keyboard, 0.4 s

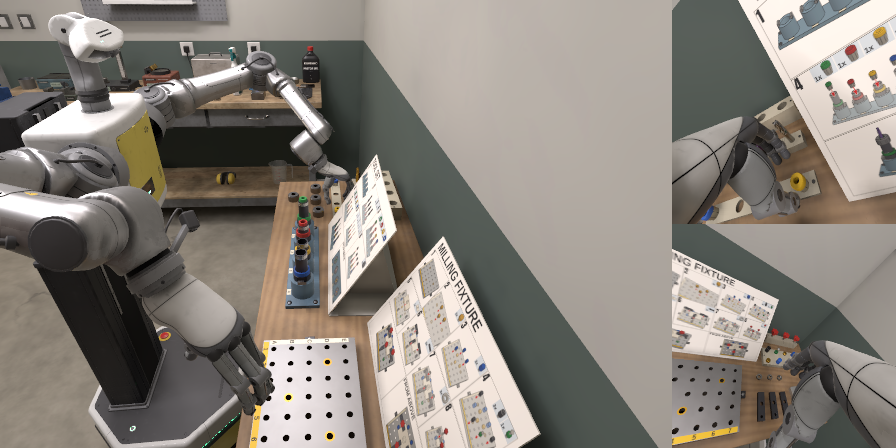R -143 441 322, 0 100 0, 86 0 -51, 104, tips 9 -10 133, 25 112 135, 7 113 135, -11 113 131. L 10 667 1173, 0 100 0, -96 0 -28, 48, tips 13 -19 134, 25 -83 136, 7 -83 136, -11 -83 131. Base. Camera 735, 0 55 84, 100 0 0

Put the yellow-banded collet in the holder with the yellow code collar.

L> f24 x17 thumb 3 -11 0 index 0 10 0 middle 0 9 0 ring 0 8 0
